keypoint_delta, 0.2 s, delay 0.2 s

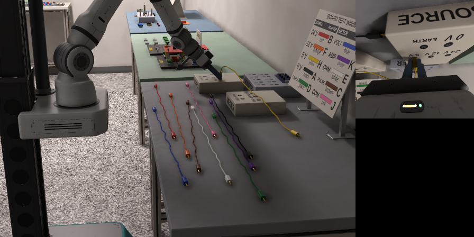R 169 520 2116, 70 71 7, -10 0 100, 11. Base. Camera 590, 0 32 95, 100 1 0

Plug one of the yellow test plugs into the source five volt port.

R500500500501499483499500514
